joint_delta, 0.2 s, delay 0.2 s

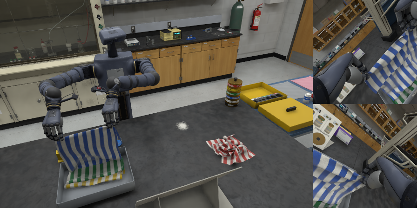R joints 95 38 -79 67 -117 57 -149, 768 -262 284, 28 1 -96, 96 4 28, 0, tips 14 37 124, 23 52 126, 4 51 126, -13 47 122, -28 49 109. L joints 94 7 -74 61 50 -67 45, 735 -34 290, 26 -6 -96, -94 20 -27, 0, tips 14 -36 125, 18 -50 125, 5 -50 125, -13 -47 121, -28 -48 109. Torso joints 727. Base. Camera 1571 98 899, -84 12 -52, 17 98 -5

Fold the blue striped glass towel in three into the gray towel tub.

R461468494446443398519500t503522491i497488495m501492496r500501500l500500500 L471496472457445603515500t504475490i501512495m500505497r500500500l500499500 B500500500
